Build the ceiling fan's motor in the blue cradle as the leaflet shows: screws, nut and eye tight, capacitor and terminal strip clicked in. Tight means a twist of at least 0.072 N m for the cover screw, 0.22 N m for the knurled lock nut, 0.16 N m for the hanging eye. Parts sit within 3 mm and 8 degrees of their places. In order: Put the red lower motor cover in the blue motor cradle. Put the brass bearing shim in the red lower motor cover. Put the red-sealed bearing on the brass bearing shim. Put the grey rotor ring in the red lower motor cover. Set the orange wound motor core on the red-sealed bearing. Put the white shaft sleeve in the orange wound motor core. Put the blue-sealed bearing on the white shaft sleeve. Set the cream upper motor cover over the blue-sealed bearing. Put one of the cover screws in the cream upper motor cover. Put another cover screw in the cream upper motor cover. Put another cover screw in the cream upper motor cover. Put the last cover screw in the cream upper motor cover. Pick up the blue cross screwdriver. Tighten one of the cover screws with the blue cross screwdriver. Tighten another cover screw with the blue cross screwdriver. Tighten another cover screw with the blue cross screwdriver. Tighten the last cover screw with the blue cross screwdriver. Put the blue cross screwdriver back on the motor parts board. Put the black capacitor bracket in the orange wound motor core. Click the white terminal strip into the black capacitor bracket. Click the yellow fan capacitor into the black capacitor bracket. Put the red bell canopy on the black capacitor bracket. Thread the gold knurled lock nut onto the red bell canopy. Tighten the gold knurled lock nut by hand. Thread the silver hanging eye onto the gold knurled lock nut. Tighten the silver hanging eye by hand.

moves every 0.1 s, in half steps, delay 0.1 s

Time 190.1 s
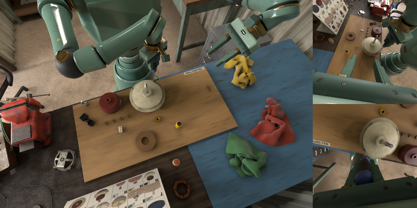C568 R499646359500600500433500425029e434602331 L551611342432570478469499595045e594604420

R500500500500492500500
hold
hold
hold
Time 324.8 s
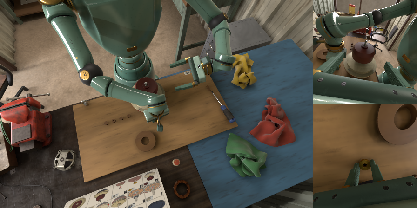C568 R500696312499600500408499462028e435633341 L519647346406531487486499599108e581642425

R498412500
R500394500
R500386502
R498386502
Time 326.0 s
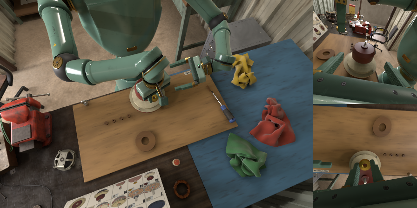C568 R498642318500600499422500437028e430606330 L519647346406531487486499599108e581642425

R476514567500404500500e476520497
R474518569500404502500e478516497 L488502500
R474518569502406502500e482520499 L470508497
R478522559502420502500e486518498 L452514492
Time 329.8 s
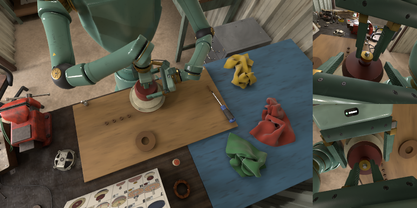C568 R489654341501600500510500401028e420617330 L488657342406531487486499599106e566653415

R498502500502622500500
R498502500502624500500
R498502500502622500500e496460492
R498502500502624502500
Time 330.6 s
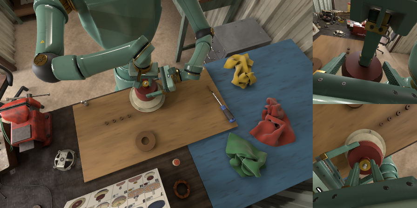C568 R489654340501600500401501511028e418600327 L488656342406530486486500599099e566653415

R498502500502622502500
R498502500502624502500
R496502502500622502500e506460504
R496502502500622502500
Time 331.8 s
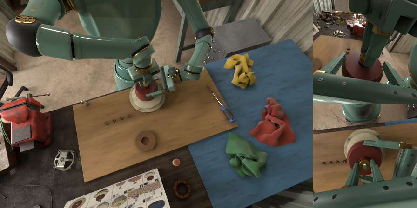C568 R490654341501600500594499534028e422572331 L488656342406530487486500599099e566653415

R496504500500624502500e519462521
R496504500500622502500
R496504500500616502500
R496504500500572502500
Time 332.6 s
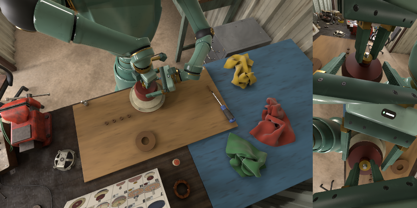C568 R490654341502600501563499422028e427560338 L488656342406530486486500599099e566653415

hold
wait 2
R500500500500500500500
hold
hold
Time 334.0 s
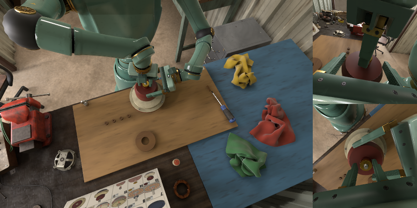C568 R489655341501600500600499503038e424569333 L488656342406530486486500599099e566653415

R500500500500376500500
R500500500500378500500
R500500500500378500500
R500500500500376500500
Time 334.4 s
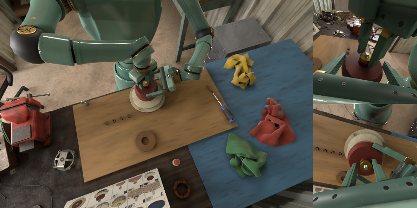C568 R489655341501600501560499580038e420579329 L488656342406530486486500599099e566653415

R500500500500378500500
R500500500498378500500
R502500500498378500500
R502498500498378500500
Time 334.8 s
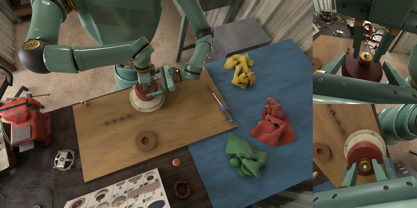C568 R489655341501600500475500597038e419588327 L488656342406530487486500599099e566653415

R500498500500376500500
R500500502500376500500
R500500500500378500500
R502500500498378500500
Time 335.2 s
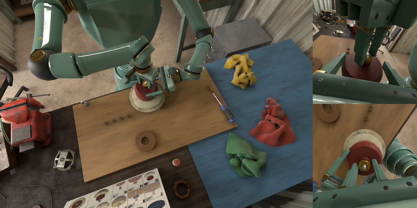C568 R489655341500600501408500540038e418597326 L488656342406530487486500599099e566653415

R500500500498378500500
R500500502500378500500
R500500502500376500500e502548506
R502500500498378498500
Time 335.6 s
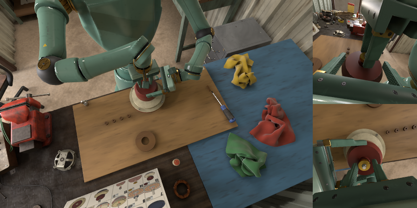C568 R489655340500600501411500454038e419605327 L488656342406530487486500599099e566653415

R502500500498378498500
R500498500498392500486
R500500500500478500500
R500500500500568500500e498482496
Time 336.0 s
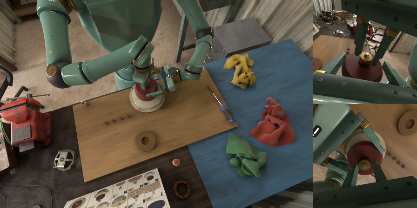C568 R489655341501600500470501405029e420614329 L488656341406530486486500599099e566653415

R498502500500616500500
R498502500502624500500
R498502500502622500500
R498502500502622502500e496460494
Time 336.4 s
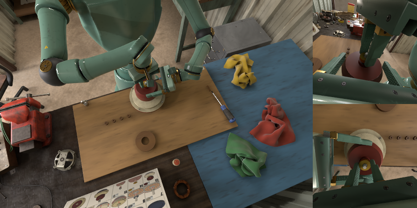C568 R489655341501600500410501456028e418608327 L488656341406530486486500599099e566653415

R498502500502624502500
R498502500502624502500
R496502500500624502500
R496502500500622502500e498462500
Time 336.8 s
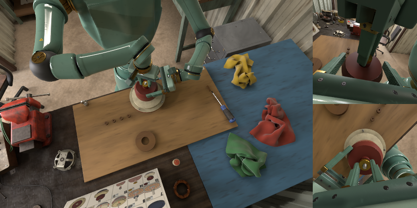C568 R489655341501600500410501543028e418598326 L488656342406530486486500599099e566653415

R496502500500622502500
R496502500502624502500
R496502502502624502500
R496502502502622502500
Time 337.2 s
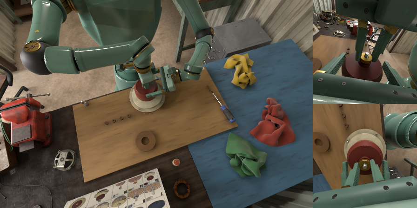C568 R489655341501600500477500597028e419590327 L488656342406530486486500599099e566653415

R496502502500624502500
R498504502500622502500
R498504502502624502500e512460512
R496504500502624500500
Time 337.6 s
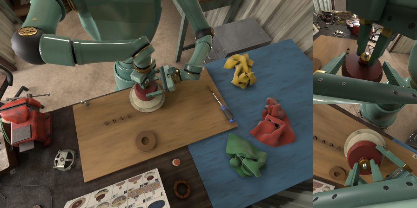C568 R489655341501600500562499579028e420580329 L488656342406530487486500599099e566653415

R496504500500624500500
R496504502500624502500
R498504502500624502500
R498504500500622502500
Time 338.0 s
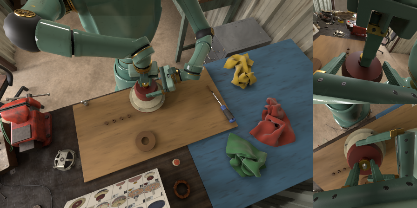C568 R490655341501600500600499501028e423571332 L488656342406530487486500599099e566654415

R496504500502624502500
R496504500500614502500
R496504500500574502500
R496504500500528502500
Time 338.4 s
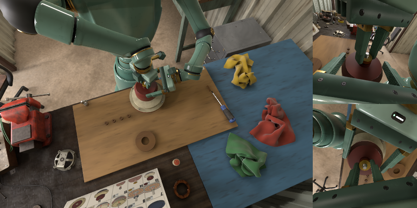C568 R490655341501600500565499424028e428560338 L488656342406530486486500599099e566654415

R496504500
hold
R500500500500500500500
hold
hold
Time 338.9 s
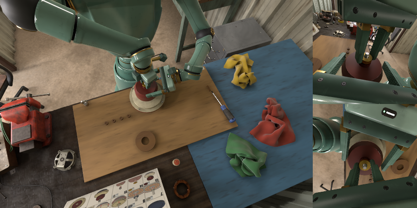C568 R490655341501600501563500422028e428560338 L488656342406530487486500599099e566654415

hold
R500500500500500500500
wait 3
R498500500500490500515
R498502502500448500510
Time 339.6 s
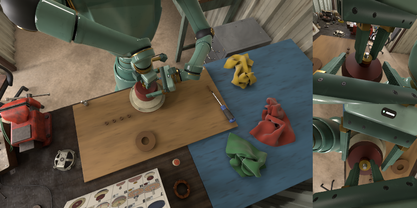C568 R490655341501600501563500423028e428560339 L488656341406530486486500599099e566653415

R496504502498404500500
R498502502500382500500
R498500500500378500500
R500500500500376500500
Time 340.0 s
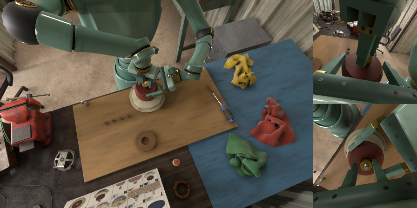C568 R489655341501600501600499492038e424569333 L488656342406530486486500599099e567653415

R500500500500378500500
R500500500500378500500
R500500502500378500500
R500500502500378500500
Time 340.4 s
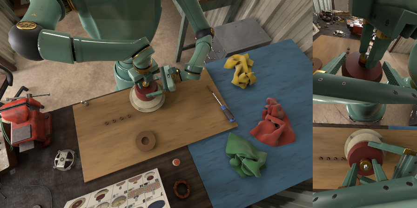C568 R489655341501600501576499565038e421577330 L488656342406530486486500599099e567653415

R500500500498378500500
R500500500500376500500
R500500500500376500500
R500500500500376500500
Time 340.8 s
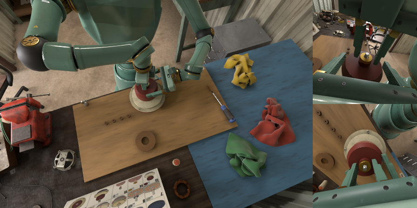C568 R489655341501600501497499600038e419586327 L488656342406530486486500599099e567653415

R502498500498378500500
R502498500498376500500
R500500500500376500500
R500500500500376500500
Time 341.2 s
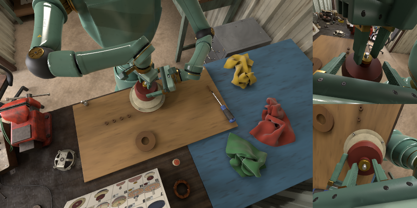C568 R489655341500600500420500560038e419594327 L488656342406530486486500599099e567653415

R500500500500378498500
R500500500498378498500
R500500500498378500500
R502500502498376500500e506544506
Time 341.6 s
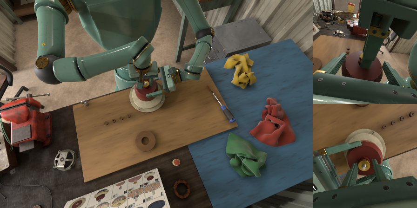C568 R489655340501600500407501464038e418605327 L488656342406530486486499599099e567653415

R502500502498376500500
R500500500498376500500
R500498500500396500486
R500500500500476500500e502512504
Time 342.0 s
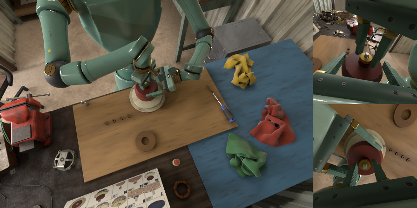C568 R489655341501600500459501409035e419612328 L488656342406530486486499599099e567654415

R500500500500568500500
R500500500500614500500
R498502500500624500500e494460492
R498502500502624500500
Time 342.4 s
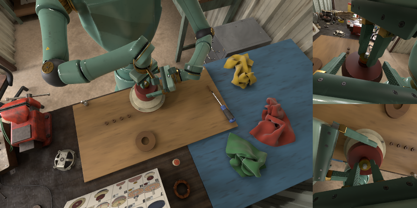C568 R489655341501600500416501446028e419607327 L488656341406530486486500599099e566653415

R498502500502624500500
R498502500502622500500
R498502500500624502500e500462498
R498502500500624502500
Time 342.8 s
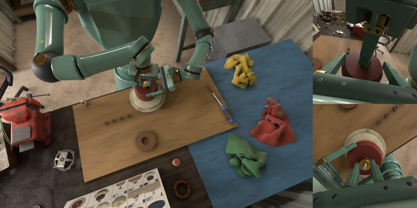C568 R489655341501600500402501521028e418600327 L488656342406530486486500599099e566653415

R496502500502624502500
R496502500502622500500
R496502500500622502500
R496502502502622502500
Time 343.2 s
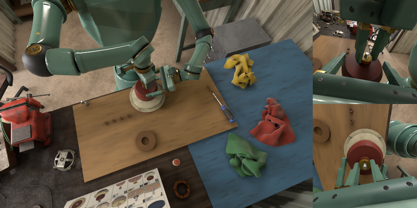C568 R489655341502600500456501590028e418592327 L488656342406530486486500599099e566654415

R496502502502624502500
R496504502502624502500e508462508
R496504502502624502500
R496504502502622502500
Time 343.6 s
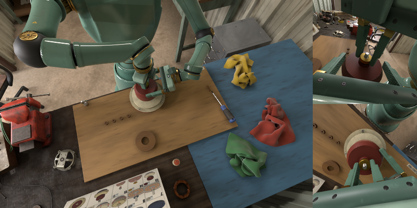C568 R489655341501600500543499590028e420583328 L488656342406530487486500599099e566654415

R496504502502622502500
R498504502500624502500
R498504502500624502500
R496504502500624502500
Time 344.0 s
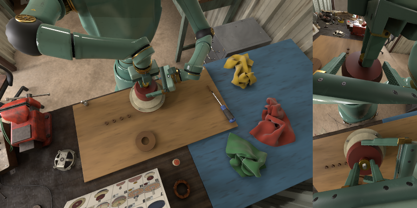C568 R490655341501600500597499523028e422573331 L488656342406530487486500599099e566654415

R496504502500624502500
R496504502500624502500
R498504500502614502500
R498504500500572502500
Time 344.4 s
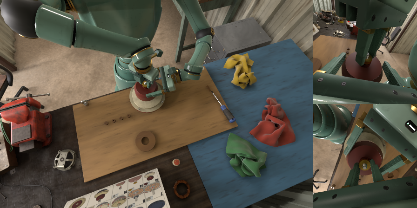C568 R490655341501600500579499438028e426563336 L488656342406530487486499599099e566654415

R496504500500528502500
hold
hold
R500500500500500500500
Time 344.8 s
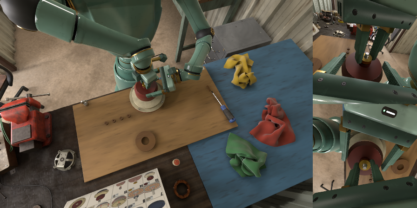C568 R490655341501600500563500422028e428560339 L488656342406530486486500599099e566654415

hold
hold
hold
R498502502500448500515
R496504502500396500510
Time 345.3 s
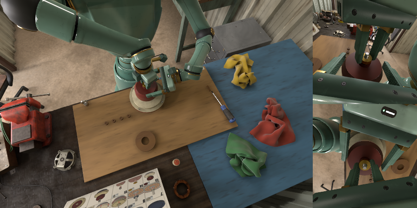C568 R490655341501600501565500424028e428560339 L488656342406530486486500599099e566653415

R496504502500376500500
R500500502500376500500
R500498502500376500500
R500500500500376500500
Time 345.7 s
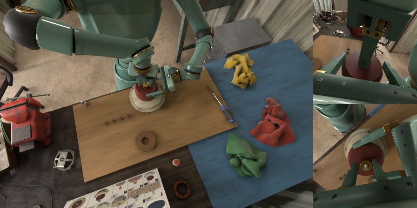C568 R489655341501600501600499502038e424569333 L488656342406530486486499599099e567653415

R500500500500376500500
R500500500500378500500
R500500500500378500500
R500500500500378500500
